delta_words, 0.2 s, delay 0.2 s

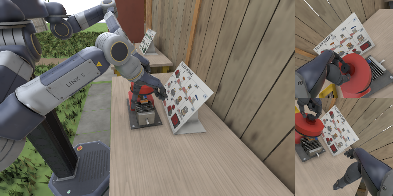R 1 285 407, 0 100 1, 80 0 60, 96, tips 15 -12 123, 21 106 124, 4 107 126, -13 107 122, -28 105 102. L -24 326 711, 0 100 0, -99 0 -11, 24, tips 16 -20 124, 15 -75 125, 7 -43 67, -9 -40 59, -21 -39 54. Base. Camera 606, 1 56 83, 100 -1 0

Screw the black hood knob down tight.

R near 1t501500500i500500501m500501499r500500500l500500500 L right 1 near 1 ccw 54 close 1t499498500i500502500m500500506r499500505l500500505 B500500500
